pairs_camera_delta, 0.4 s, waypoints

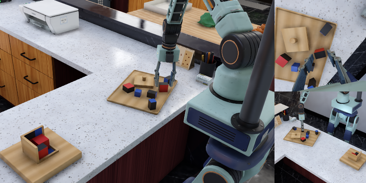R 130 -46 1515, -7 86 51, 99 -1 15, 58. Base. Camera 793, 7 -85 -52

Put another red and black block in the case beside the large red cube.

position x=+0 y=+2 z=+1 rotation rx=+0.1 ry=+0.0 rz=+0.1 grip=-26 | base forward=+0 left=+0 turn_left=+0.0
